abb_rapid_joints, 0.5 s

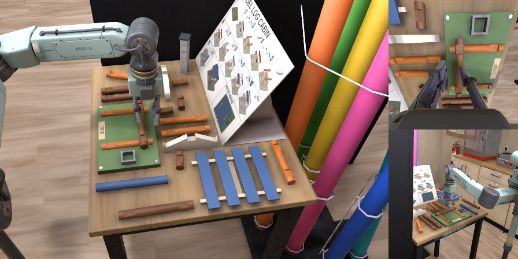R joints -105 98 79 110 -101 -99 79, 520 348 80, -2 0 -100, -100 -8 2, 30. Torso joints 619. Base. Camera 569 -360 773, 8 68 -73, 100 -8 3
MoveAbsJ [-105.0,97.7,79.2,109.8,-101.2,-98.6,79.2], vmax, fine, tool0;
g_MoveTo 30.1;
Set_torso [618.6];
Set_base [0.0,0.0,0.0];

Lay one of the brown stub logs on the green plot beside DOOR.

MoveAbsJ [-90.3,101.3,79.5,107.9,-105.2,-99.8,70.0], vmax, fine, tool0;
g_MoveTo 30.0;
Set_base [0.0,0.1,0.0];
